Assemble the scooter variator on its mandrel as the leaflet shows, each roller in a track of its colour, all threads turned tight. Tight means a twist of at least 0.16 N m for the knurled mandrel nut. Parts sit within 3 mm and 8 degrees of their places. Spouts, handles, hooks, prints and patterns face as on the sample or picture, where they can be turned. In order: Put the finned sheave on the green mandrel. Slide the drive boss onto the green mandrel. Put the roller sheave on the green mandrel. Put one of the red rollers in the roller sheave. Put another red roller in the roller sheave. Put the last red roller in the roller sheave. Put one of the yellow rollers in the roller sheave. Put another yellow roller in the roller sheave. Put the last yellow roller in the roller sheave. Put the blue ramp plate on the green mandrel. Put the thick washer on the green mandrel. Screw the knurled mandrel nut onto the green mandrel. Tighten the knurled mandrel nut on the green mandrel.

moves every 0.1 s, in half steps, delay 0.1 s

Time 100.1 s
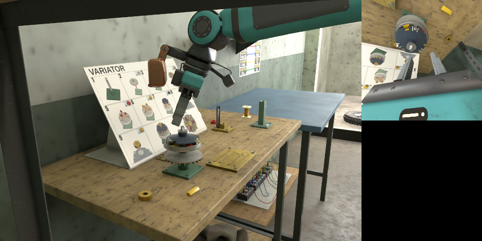C515 R492550427468595501503502400048

R443550396503476464500
R445558398502476464500
R446564402502476466500
R455574415502480470500
R467582437502484478500
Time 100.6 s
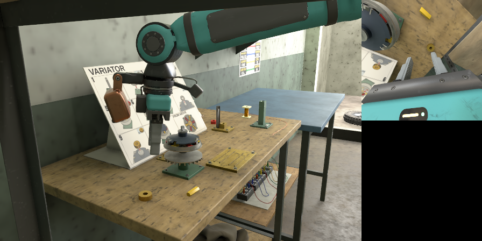C515 R480563406494600500521501402048

R482576461501490488500
R492562480
R498542491499498498500
hold
hold
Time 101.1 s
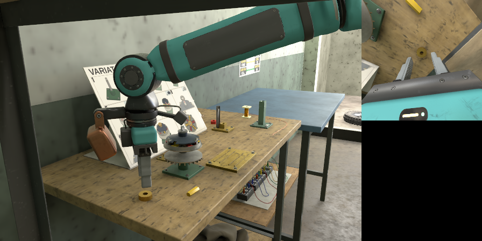C515 R478576401500600500525500403048

hold
hold
R502512501
R502528501
R502540501
R502540501
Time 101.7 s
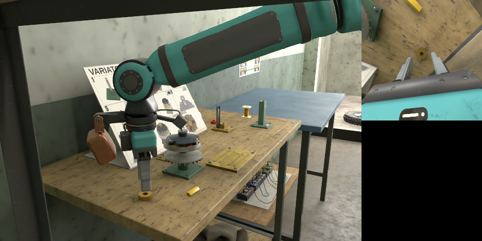C515 R478580401500600500525500403048

R502532501
R502524501
hold
hold
hold
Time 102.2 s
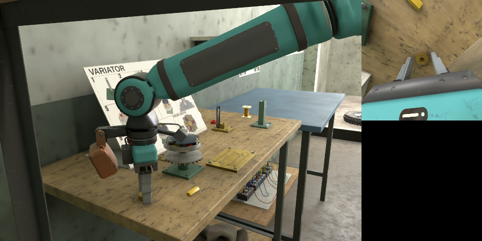C515 R478585401500600500525500403048

R502498499
hold
hold
R502498501500500500478
hold
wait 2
